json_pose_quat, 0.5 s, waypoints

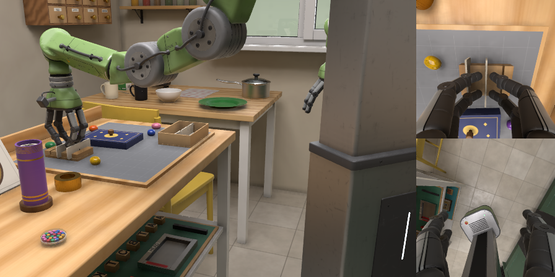R 367 -271 105, 4 1 -100, -40 -91 -3, 126, tips 18 -74 147, 18 74 147, -18 74 147, -18 -74 147. L 507 507 54, 0 0 -100, 69 72 -1, 12, tips 18 14 147, 18 -14 146, -18 -14 146, -18 14 147. Base. Camera -620 578 377, 88 -38 -29, -40 -92 0
{"right": {"position": [0.367, -0.271, 0.105], "rotation": [0.011, -0.978, 0.206, -0.018], "gripper": 0.126, "thumb": [0.018, -0.074, 0.147], "index": [0.018, 0.074, 0.147], "middle": [-0.018, 0.074, 0.147], "ring": [-0.018, -0.074, 0.147]}, "left": {"position": [0.507, 0.507, 0.054], "rotation": [0.001, -0.374, -0.927, 0.003], "gripper": 0.012, "thumb": [0.018, 0.014, 0.147], "index": [0.018, -0.014, 0.146], "middle": [-0.018, -0.014, 0.146], "ring": [-0.018, 0.014, 0.147]}, "base": [0.000, 0.000, 0.000]}

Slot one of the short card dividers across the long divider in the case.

{"right": {"rotation": [0.012, -0.978, 0.206, -0.018]}, "left": {"position": [0.507, 0.507, 0.049], "rotation": [0.001, -0.374, -0.927, 0.002], "gripper": 0.011, "thumb": [0.018, 0.013, 0.147], "middle": [-0.018, -0.013, 0.146], "ring": [-0.018, 0.013, 0.146]}}
